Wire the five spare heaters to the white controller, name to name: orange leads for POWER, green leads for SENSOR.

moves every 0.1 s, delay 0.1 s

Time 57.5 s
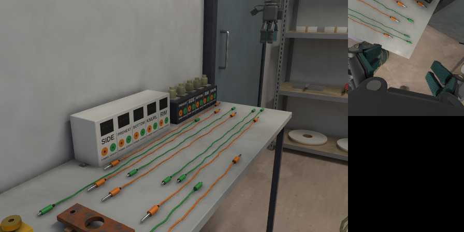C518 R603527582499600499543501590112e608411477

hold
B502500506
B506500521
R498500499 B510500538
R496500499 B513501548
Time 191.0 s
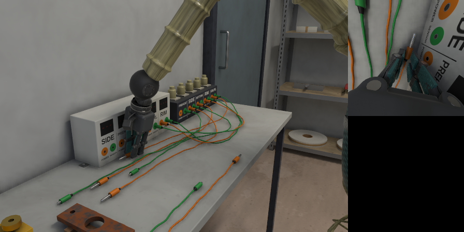C518 R467601471480597516426475562017e554453466

hold
hold
hold
R499494500
R499482500
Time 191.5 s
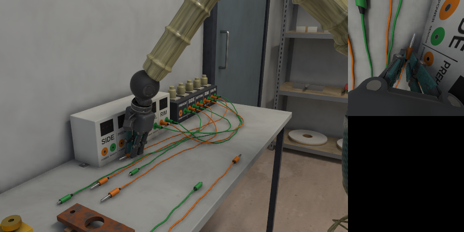C518 R467602471480597516426475562013e554453466

R501468501500502499500
R504461501499504499500
R508466502498509499500
R513477505498515498500
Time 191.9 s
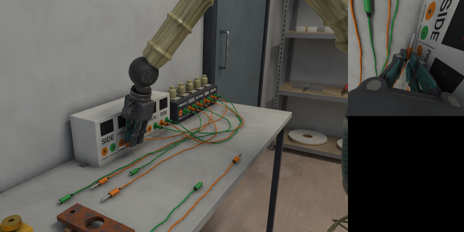C518 R467590471481597516427475564013e560447467

R519489508497523497500
R524496509496529497500
R527500510495531498500
R527500511495532498500
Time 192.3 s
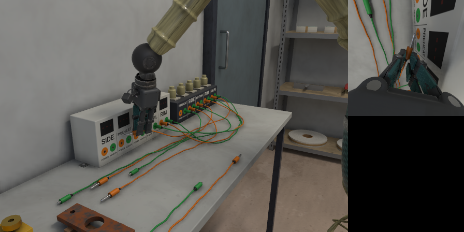C518 R475584475490598516451481585013e565442465

R528500511494533498500
R527500510494533499500
R527500510495533500500
R527499510495532501500
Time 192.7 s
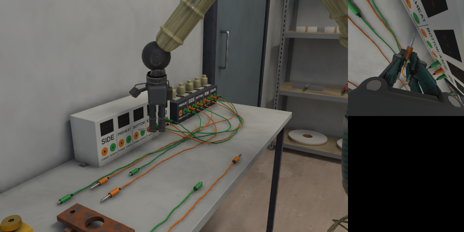C518 R487584480499599510498490599013e568438465

R525500510495530501500
R521501509495527502500
R515506508496520502500
R507511508498514501500
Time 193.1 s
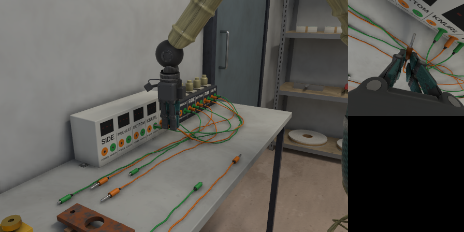C518 R498584484500600503542498591013e573435466

R496518510499508500500
R488521511500503500500
R485515511
R487505509
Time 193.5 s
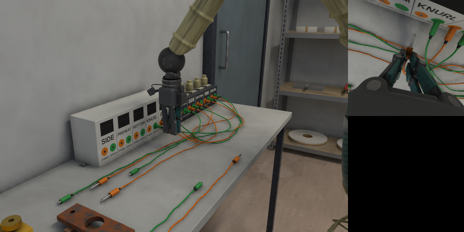C518 R497591488500600500555500584013e568439470

R492500506
R495499504
hold
hold
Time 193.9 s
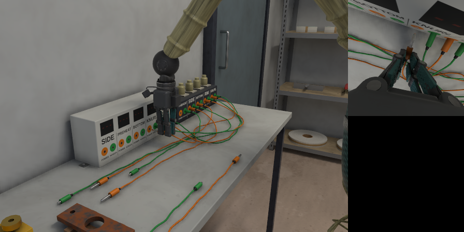C518 R493592491499600501555500584013e565441472

R500500499
hold
hold
R500500501
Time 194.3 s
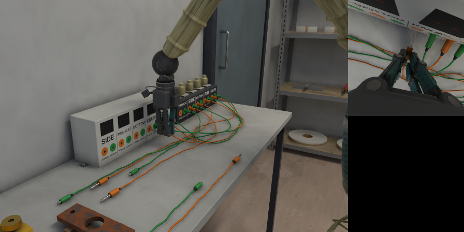C518 R492593491499600501554500584013e565441471

R499499502499500499500
R497499503
R495500503
R495500503
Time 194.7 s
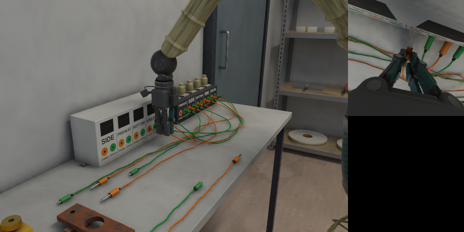C518 R491592492500600500554500584013e565442473

R495500503
R496500503
R495500503
R495500503
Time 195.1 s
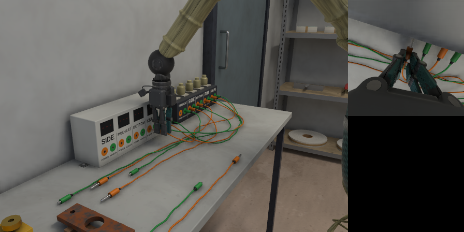C518 R489592494500600500554500584013e564443474

R495500503
R495500504
R495500504
R494500504
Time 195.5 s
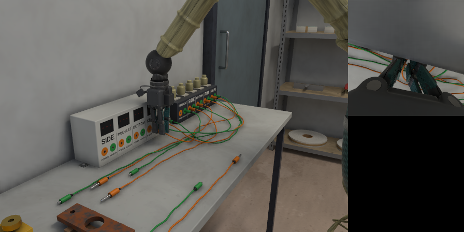C518 R487592495501600499554500584013e562444475

R494500504501500501500
R493500505
R492500505
R492500506
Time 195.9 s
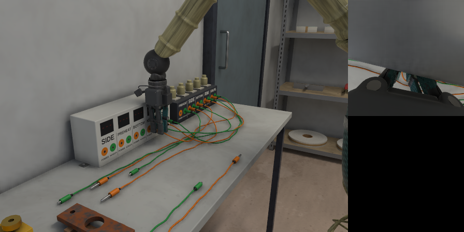C518 R486592496501600499554500584013e562445475

R493500505
R493500505
R493500505
R493500505
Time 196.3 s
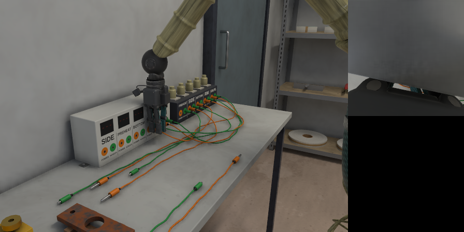C518 R484592497501600499554500584013e561446476

R493500505
R493500505
R492500506
R491500507
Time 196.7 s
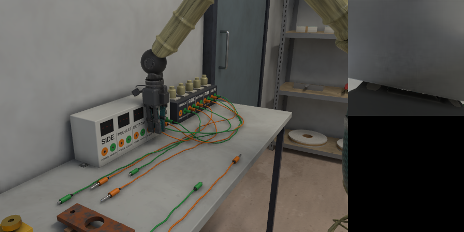C518 R484592497502600499554500584013e560446476

R490500507
R499501501500500500500
R499501501501500502500
hold
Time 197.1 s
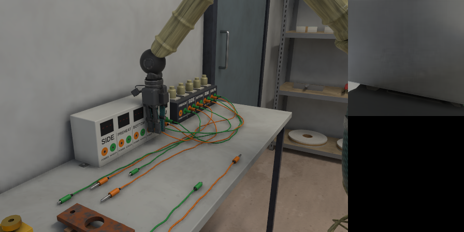C518 R484592497502600499554500584013e560446477

hold
R499500501
hold
hold
R499500500501501501500
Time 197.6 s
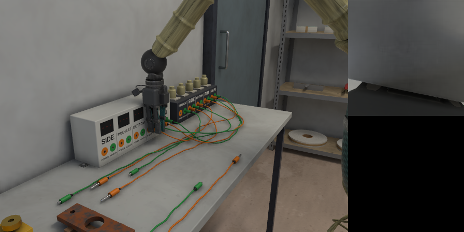C518 R484592497501600499554500584012e561446477

R499499500
R500499500
R500499500501500502500
hold
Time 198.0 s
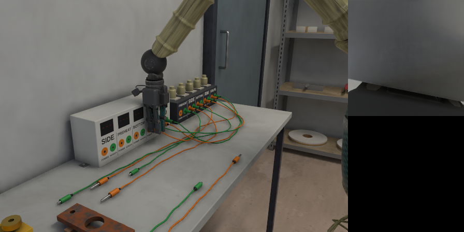C518 R484592497501600499554500584012e561446476

hold
R499499500501500500511
hold
R499499500500500501500
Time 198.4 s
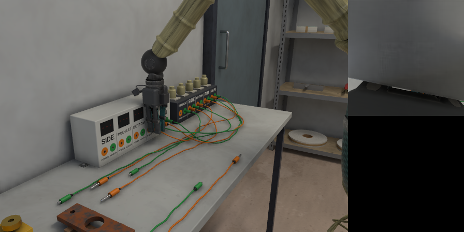C518 R484592497501600500554500584022e561446476

R500498500
R501497500
R501497499
Re503498511
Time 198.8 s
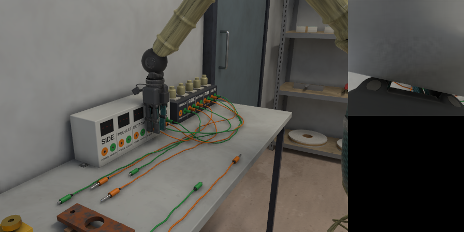C518 R484591497500600500554500584024e561445476

Re505498525
Re506499532
Re506501533
R500500499e506502532
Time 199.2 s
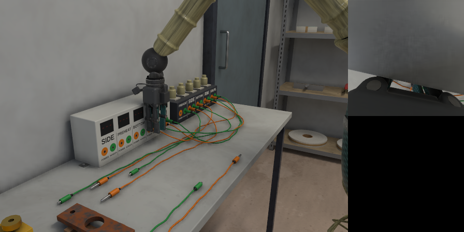C518 R484591497500600500554500584024e563444484

Re506503532
Re506504533
R501500500e506506533
Re506508533
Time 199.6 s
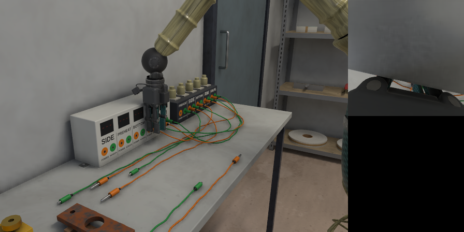C518 R484591497500600500554500584024e565446498

Re506509534
R500501500e506511534
Re506513534
Re506515535
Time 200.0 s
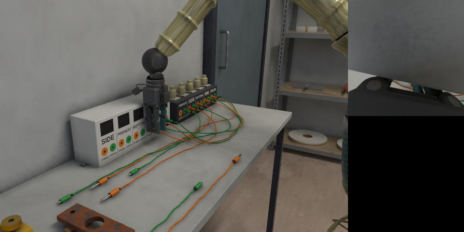C518 R484591497500600500554500584024e568449513

R500500499e506516535
Re506518534
Re506521534
Re506523535
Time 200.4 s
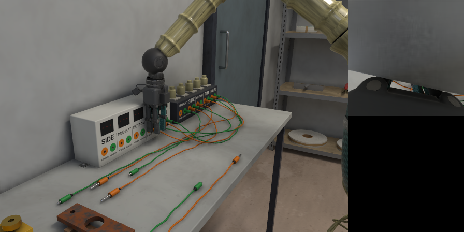C518 R484591497500600500554500584024e570456528

R501499499500500499532e506522532
R504491497e508509519
R506483494500501500500e511494506
R508480487500505501500
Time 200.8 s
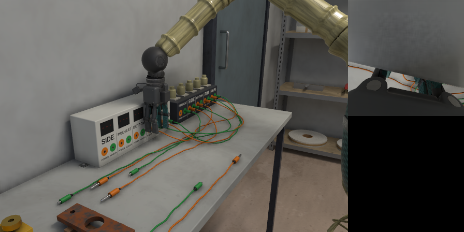C518 R484588496500600500554500584056e572463540

R510485479500510500500
R510492468500517500500
R511498456500524500500e492478463
R513499447500529500500e490476454
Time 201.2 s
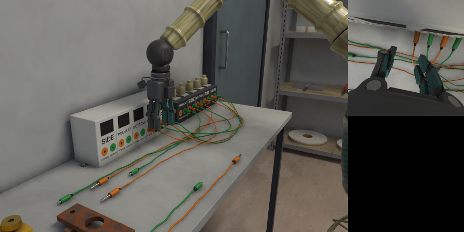C518 R489583486499600500570500571056e575456534

R515499443500531500500e490474446
R516499442500532501500e492474440
R516499443500533501500e494477437
R516500443500533500500e496480436
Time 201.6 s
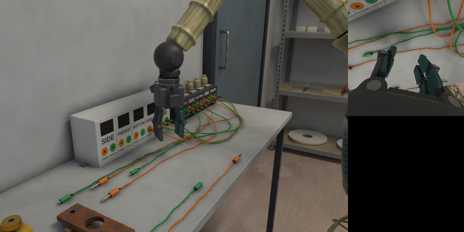C518 R497583461499600501595501532056e571444510

R515500442500533500500e498483435
R514499442500533500500e501485434
R515499443500532500500e504488435
R515500446500530500500e506491439
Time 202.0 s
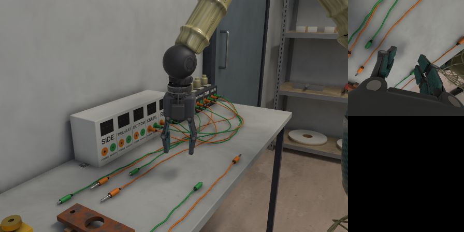C518 R504584436500600502598501482056e571436480

R513502451499527500500e506495447
R510507463499521500500e500501466
R507513476499514500500e492507486
R503516489499507500500e488510501
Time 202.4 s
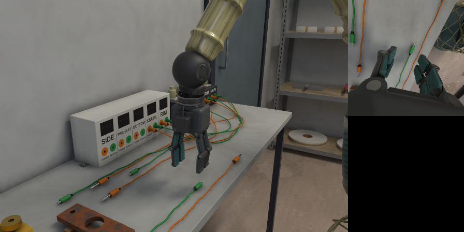C518 R510586418500600503585501448056e574434457

R500515497e489510505
R500510500e492507503
R500505500e496503500
R500503500e498502500
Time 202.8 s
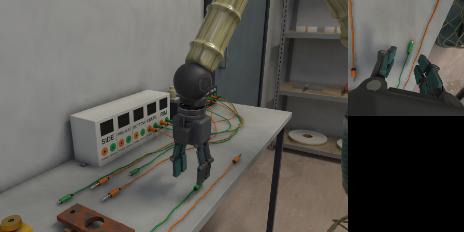C518 R511591416501600502583501444056e570438457

hold
hold
hold
R503507500500500500467e495504503
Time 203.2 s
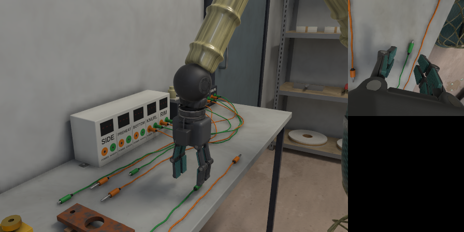C518 R510592416500600502583501445056e569439457

R506516501e490508502
R505522501e487512501
R503522500e487513498
R502517500e490510496
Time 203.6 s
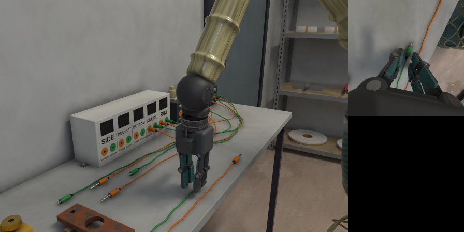C518 R512599416501600502583500445023e565441457

R500510500e495506496
Re498503498
R500504500
R500504500501500500477
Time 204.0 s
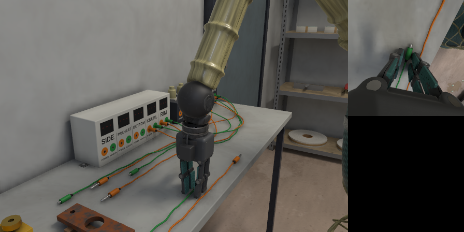C518 R512602416500600501583500444023e563444457

hold
hold
hold
hold
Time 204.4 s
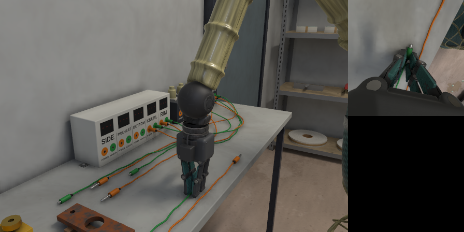C518 R513602416500600501583500445011e563444457

hold
R499493500
R500481501
R501465503500499500500e518481516
R503457508500497500500e522478526
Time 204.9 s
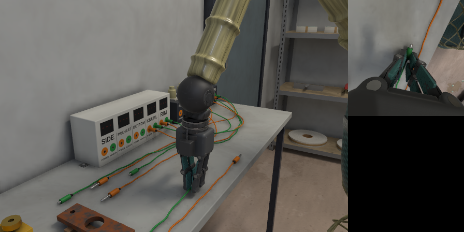C518 R513597417500600502583501445011e565442457

R507465522500494499500e523479525
R510479535500490499500e522482524
R513490548500486500500e517488537
R517497558500483499500e514492549
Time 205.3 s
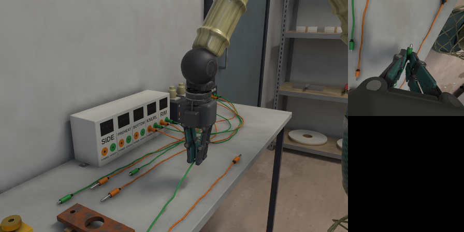C518 R515584428500600502589501455011e575433468

R518499563500482499500e515495554
R518500563501482500500e518498555
R519500562501482500500e520500555
R519500562501482499500e523501554
